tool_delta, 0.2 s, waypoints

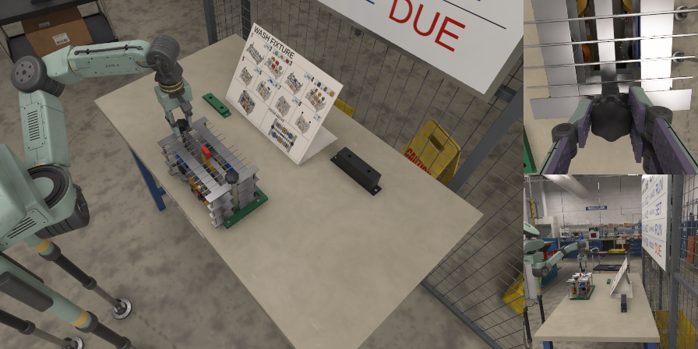R -240 778 742, 0 100 0, -81 0 -58, 34. Base. Camera 958, 0 81 58, 100 0 0

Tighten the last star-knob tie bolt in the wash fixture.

R500498500501500555491 B500500500
